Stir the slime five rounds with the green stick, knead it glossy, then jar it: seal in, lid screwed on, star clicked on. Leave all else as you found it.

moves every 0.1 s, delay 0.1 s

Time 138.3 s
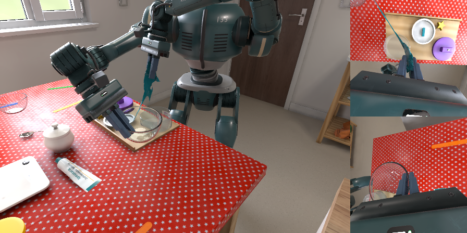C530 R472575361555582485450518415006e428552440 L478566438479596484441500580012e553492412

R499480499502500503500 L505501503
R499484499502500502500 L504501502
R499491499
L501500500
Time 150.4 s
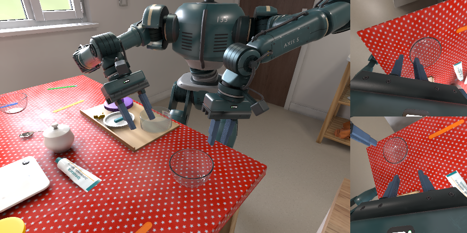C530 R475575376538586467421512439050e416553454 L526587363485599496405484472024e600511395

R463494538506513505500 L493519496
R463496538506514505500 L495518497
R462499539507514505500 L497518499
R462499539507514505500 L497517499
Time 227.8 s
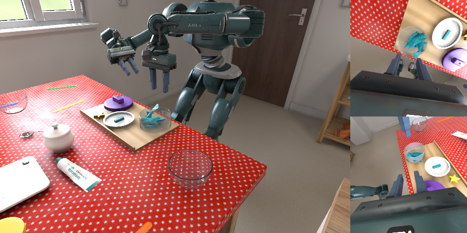C530 R456574471554557438425500434030e430568575 L486575429499600500417500556042e561522440

hold
L498507504500501500497
L496514508500502500496
L494521512500504500500
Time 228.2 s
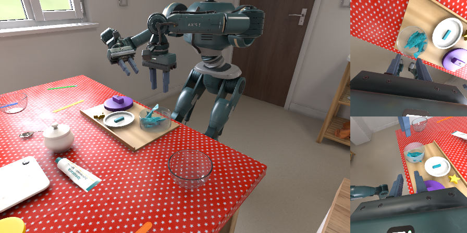C530 R456574471554557438425500434030e430568575 L486576430499600500417500556038e560523440

L493524514500505500497
L493526515500505500500
L493526514500504499497
L494523512500503500500
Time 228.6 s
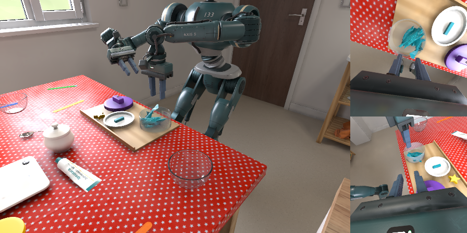C530 R456574471554557438425500434030e430568575 L483586435500600500421500562032e558528440

L496520509500503500500
L498517505e497505501
L499514502
L499510500
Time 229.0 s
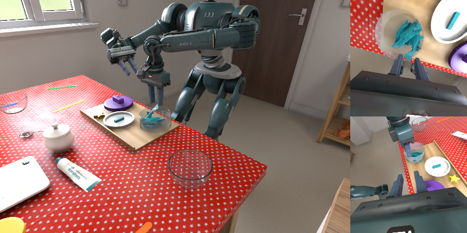C530 R456574471554557438425500434030e430568575 L481595439500600500423500564032e556531441

L500508500
hold
hold
L500502500
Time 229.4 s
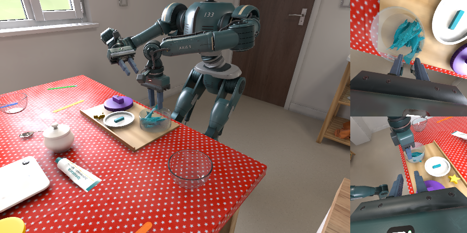C530 R456574471554557438425500434030e430568575 L481597439500600500423500564032e556532441

L500502500500500500497
L500502500500500500496
hold
L501502499500500499497
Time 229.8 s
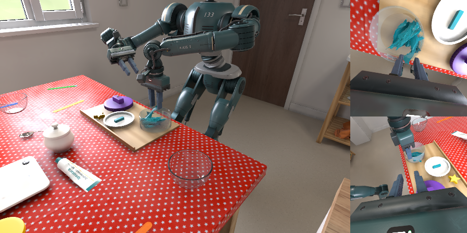C530 R456574471554557438425500434030e430568575 L481597439499600500423500564028e556532441

hold
L501502500500500500497
hold
L501502500500500499497
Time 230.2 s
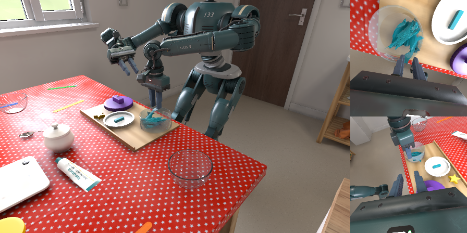C530 R456574471554557438425500434030e430568575 L481597439499600500423500564022e556532440

hold
L500502500500500500497
hold
L501502499501500500497
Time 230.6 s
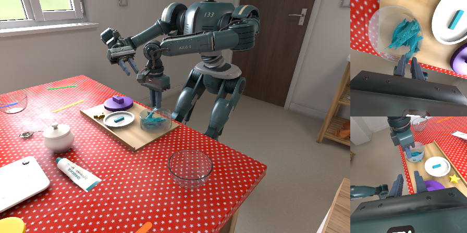C530 R456574471554557438425500434030e430568575 L481597439499600500423500564016e556532441

hold
L501502500500500499497
hold
L500502500500499500497
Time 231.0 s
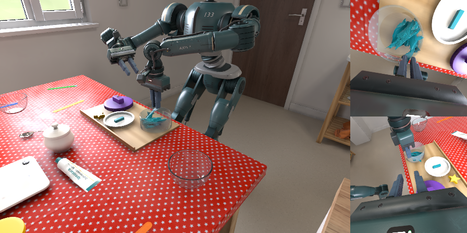C530 R456574471554557438425500434030e430568575 L481597439500600500423500564010e556532441

hold
L501502499500500500497
hold
hold
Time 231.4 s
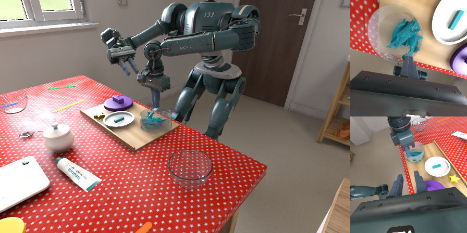C530 R456574471554557438425500434030e430568575 L481597439499600500423500564000e556532440

L501500499
L502499497500502499500
L504499492500505499500
L506499488500508500500
L507501486500510500500
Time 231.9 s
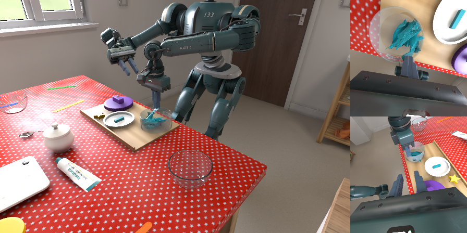C530 R456574471554557438425500434030e430568575 L482597437500600500426500568000e557532440

L507503485500510500500
L505505485500510500500
L504506485500510500500
L503507487500510500500
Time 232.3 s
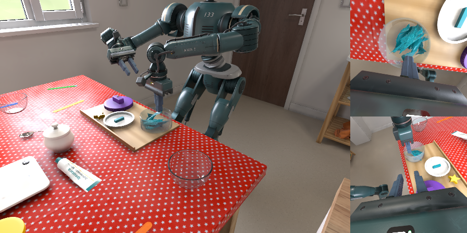C530 R456574471554557438425500434030e430568575 L485598430500600500437500578000e559534439

L502508488500510500500
L501507490499508500500
L500505492499506500500
L500503495500504500500
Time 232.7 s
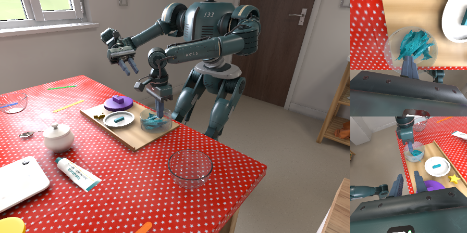C530 R456574471554557438425500434030e430568575 L485601426500600500448500585000e559535440

hold
hold
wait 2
L501500499
L502500499
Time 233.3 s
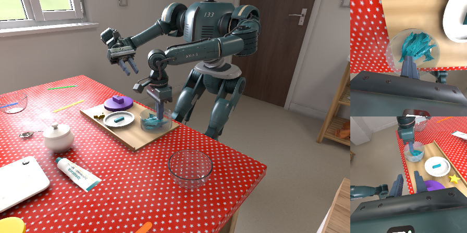C530 R456574471554557438425500434030e430568575 L485602425500600500450500587000e559536440

L503500498
L504499498e505496499
L505499498e504494498
Re500503499 L505499498e505497498
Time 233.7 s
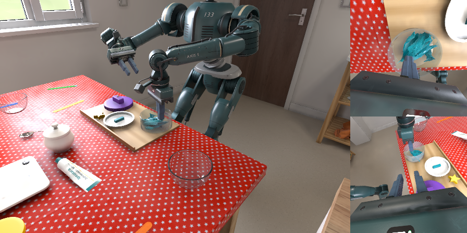C530 R456574471554557438425500434030e430568575 L487601424500600500450500587000e560534439

L504500498
L503499498
L502500500
L501500500
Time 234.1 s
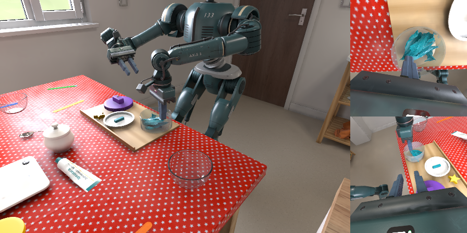C530 R456574471554557438425500434030e430569575 L488601423500600500450500586000e561535439

hold
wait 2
L500500499
L500500497
L501500496
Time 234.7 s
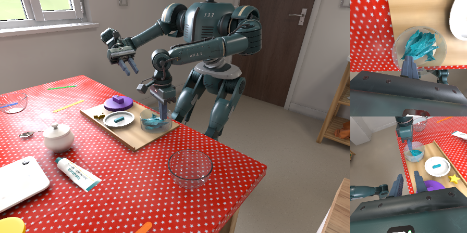C530 R456574471554557438425500434030e430569575 L489601423500600500450500587000e561535439

L501500495
L501500495
L501500495
L501500496
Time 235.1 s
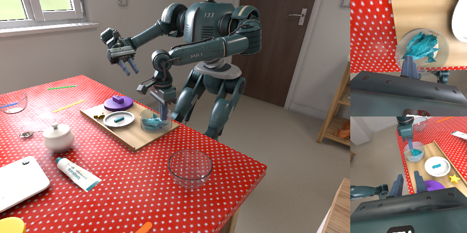C530 R456574471554557438425500434030e430569575 L489601421500600500450500587000e561535439

L500500496
hold
hold
hold
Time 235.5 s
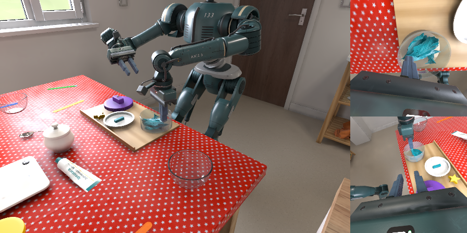C530 R456574471554557438425500434030e430569575 L489601420500600500450500586000e561535439

L498501502
L497502503500500500520
hold
L499500501
hold
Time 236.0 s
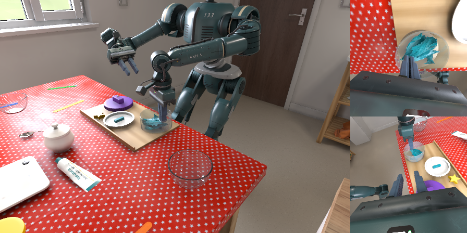C530 R456574471554557438425500434030e430569575 L488602421500600500450500587011e560535439

hold
hold
L500497500
L500483500500499500500
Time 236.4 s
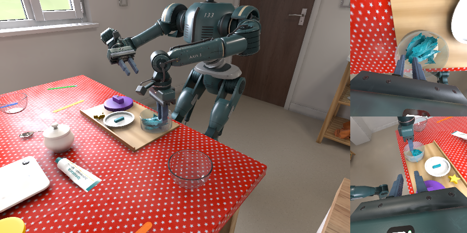C530 R456574471554557438425500434030e430569575 L488601421500600500450500587020e560535439

L499467501500497500522
L499460505500492500500
L498462509500486500500e502478501
L496467513500479500500
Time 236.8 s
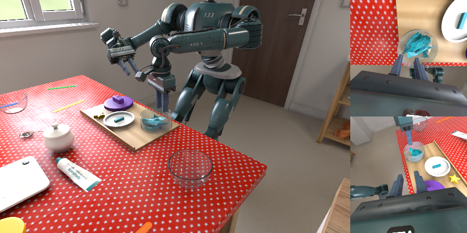C530 R456574471554557438425500434030e430569575 L488587423500600500440500580039e561528439

L495471515500476500500
L496476514500478500500
L498481510500483500500
L499489506500490500500
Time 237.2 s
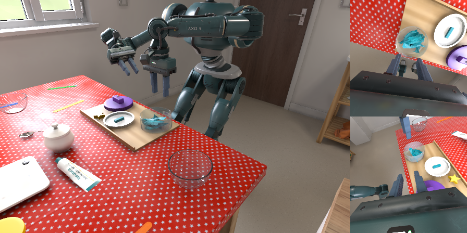C530 R456574471554557438425500434030e430569575 L486576428500600500419500558042e561522440

hold
hold
hold
B501499502
B504495509
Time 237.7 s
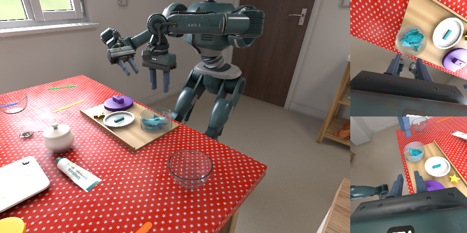C530 R456574470554557438425500434030e430569574 L486575429500600500417500556042e561522440

B508490519
B513484529
B517479538
B521475547
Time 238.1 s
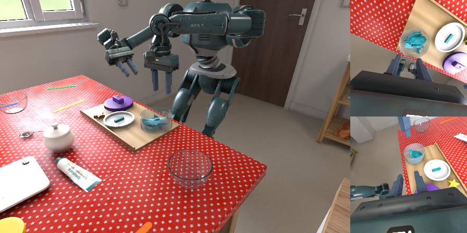C530 R456574464559557443430500429030e422569565 L489575424500600500413500549042e563522441

R500500500 B525472554
B528469560
B530467564
B531465568
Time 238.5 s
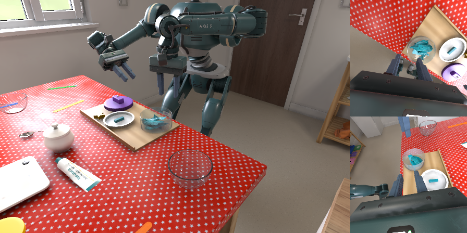C530 R456574449568557454443500418030e406569543 L496575416500600500406500533042e566522445

B532464569
B532465569
B531466566
B529467563
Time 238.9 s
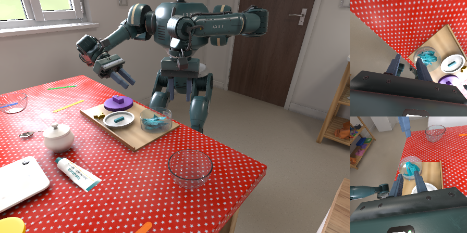C530 R461574432575557468461500408030e392569514 L506575407500600500401500514042e569522450

B526470558
B524473553
B520477545
B516481537
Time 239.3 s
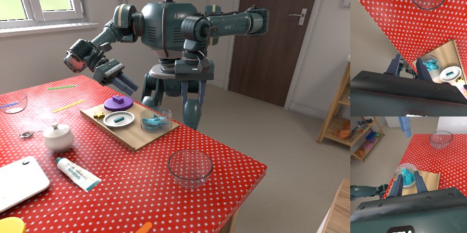C530 R467574419580557480476500403030e386569489 L515575402500600500400500498042e570522454

B512486527
B508491517
hold
hold
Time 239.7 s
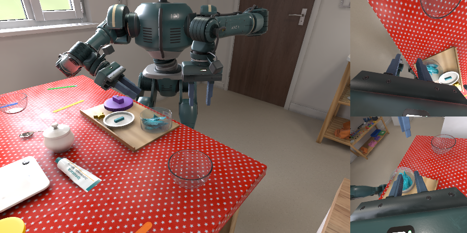C530 R469574415581557485481500402030e384569481 L519575400500600500400500492042e571522456

hold
R496504504501495505516 L499501505495505500540 B500500501
R491508509501489511500 L497503510489511500540
R487511513501483516500 L496504516484516501540
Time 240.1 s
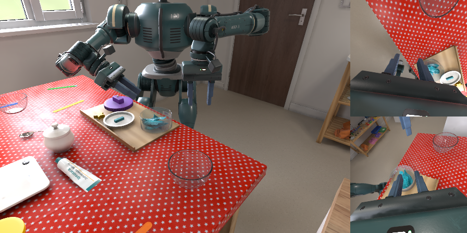C530 R468576417577563491489500401041e385567479 L518576403500600492400500500056e575522457

R483513516500479519500 L494504520481518502540
R481514516499478521500 L493504521480520503540
R480514516498478522500 L493504521480521505536
R480513515496478521500 L492505522481521506500
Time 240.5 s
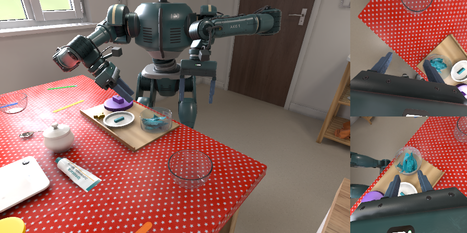C530 R460581423555583511520500402046e387559474 L516577411490593465404500528092e588524465

R480513514494478521500 L491504523481520508500
R480513513492478520500 L490503524481520510500
R480512512491478519500 L490502524482520511500
R479512511489478518500e494488500 L489502525483520512500
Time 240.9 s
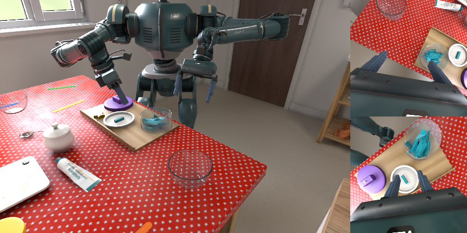C530 R451587429525596514550500413046e387555472 L512578420466577447416500554110e601530476

R480511510488478517500e490483502 L489501525484520513500
R483509508489481514500 L491501522487517512500
R488507506491486511500 L494501517491513510500
R493505503495492506500 L496501510495508506500
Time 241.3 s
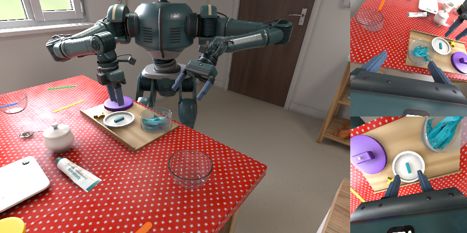C530 R444591432502600502572500430046e383550473 L508579429441559445432500573110e610536488

hold
hold
hold
hold
R501510501500501500486
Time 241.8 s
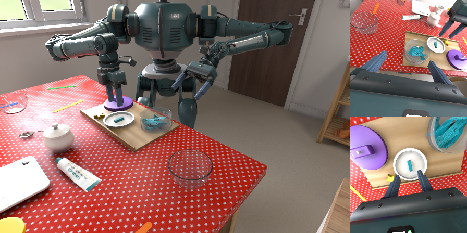C530 R444591432500600500574500432046e383550474 L508579430438557446434500575110e611536489

R502521501
R502530501
R503531500
R503527501
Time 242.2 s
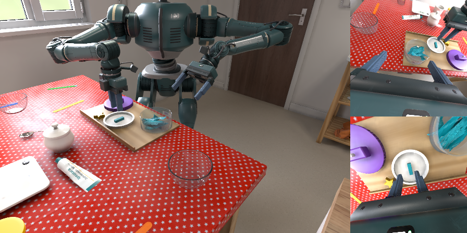C530 R444600433500600501573500432032e383554475 L508579430438557446434500575110e611536489

R502521501499500500500
R500514500
R500509500
R500504500
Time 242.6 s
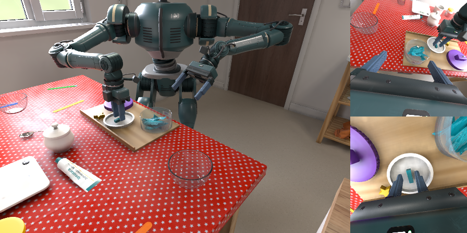C530 R445608433500600500573500432032e384557476 L508579430438557446434500575110e611536489

hold
hold
R500500500500500500468
hold
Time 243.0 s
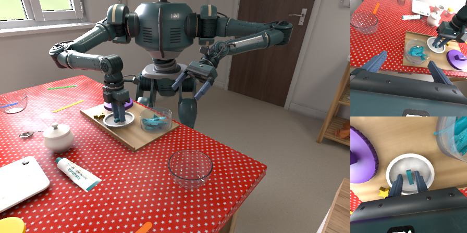C530 R445609433500600500573500432029e384557476 L508579430438557446434500575110e611536489

hold
hold
hold
hold
